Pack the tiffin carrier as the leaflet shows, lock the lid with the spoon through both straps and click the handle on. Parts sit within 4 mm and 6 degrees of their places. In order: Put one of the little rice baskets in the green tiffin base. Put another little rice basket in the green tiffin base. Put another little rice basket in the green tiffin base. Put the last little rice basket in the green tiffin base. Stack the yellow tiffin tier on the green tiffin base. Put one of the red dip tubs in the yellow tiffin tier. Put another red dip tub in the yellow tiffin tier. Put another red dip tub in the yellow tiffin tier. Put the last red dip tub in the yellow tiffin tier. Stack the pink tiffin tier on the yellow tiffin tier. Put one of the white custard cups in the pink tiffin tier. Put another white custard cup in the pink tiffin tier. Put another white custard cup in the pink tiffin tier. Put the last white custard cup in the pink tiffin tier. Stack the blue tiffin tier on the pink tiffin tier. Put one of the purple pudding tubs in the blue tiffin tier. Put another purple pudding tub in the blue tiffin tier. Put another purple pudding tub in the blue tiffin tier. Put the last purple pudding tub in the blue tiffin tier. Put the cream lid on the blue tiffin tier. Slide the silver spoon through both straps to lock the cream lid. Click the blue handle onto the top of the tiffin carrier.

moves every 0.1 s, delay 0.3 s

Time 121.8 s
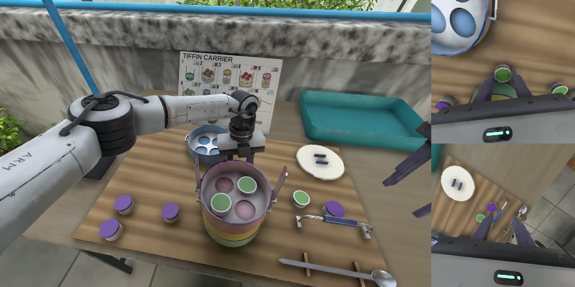C546 R592583291500600500523500403055e634527230 L518630331503598479599500512046e454548306

L500449511500494501500
L500450512500492500500
L499450512500490500500
L499450506499489500500e500473498
L500455490500489500500e488472499
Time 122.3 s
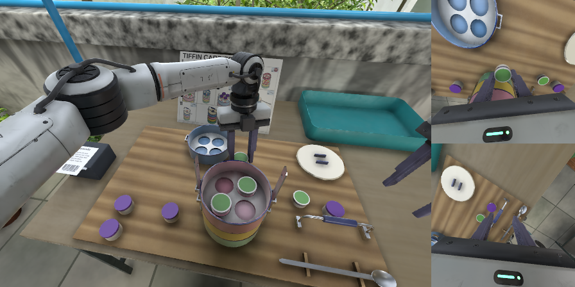C546 R592583291500600500523500403055e634527230 L518606335504598480598500519046e453537307

L499462474500489500500
L498475460499489500500
L498487452499490500500
L499495449499490500500
L500500448499489500500
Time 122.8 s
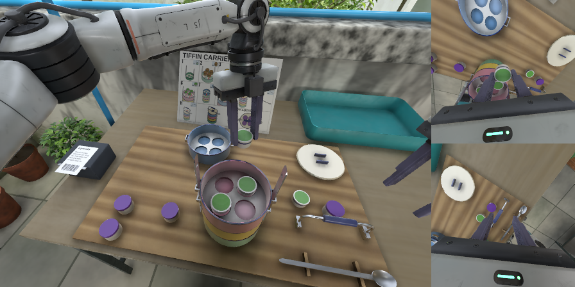C546 R592583291500600500523500403055e634527230 L517582330508598482592500539046e447522307

L500505448499491500500
L499509450499493500500e488494498
L499513463
L500515477498498500500
L501511489
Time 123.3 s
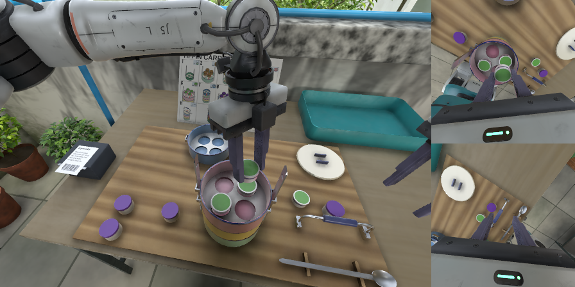C546 R592583291500600500523500403055e634527230 L517581302511598484583500555046e435518306

hold
L500500500
hold
L500502500
L500512500
L500523500
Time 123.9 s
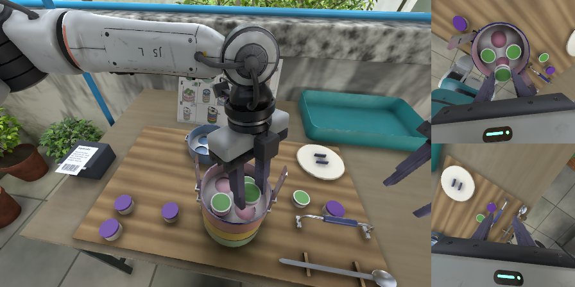C546 R592583291500600500523500403055e634527230 L516586293512598483581501558046e433518306

L500528500
L501527500
L500521500
L500514500501500499510
L499507500501500500509
